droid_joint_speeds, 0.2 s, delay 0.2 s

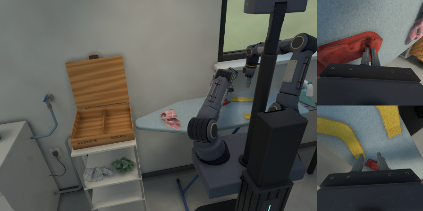R joints 7 21 11 92 -26 70 -39, 470 -260 1052, 0 0 -100, -79 62 0, 36. L joints -43 84 -22 39 -20 93 42, 541 -48 918, -3 56 -82, -4 82 57, 5. Torso joints 539. Base. Camera -711 504 1745, 84 -12 -53, -19 -98 -7

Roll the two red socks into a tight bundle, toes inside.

[0.00, 0.00, 0.00, 0.00, 0.00, 0.00, 0.00, 0.67, 0.02, 0.12, 0.01, -0.19, 0.04, 0.12, 0.07, 1.00, 0.000, 0.000, 0.000, 0.00]
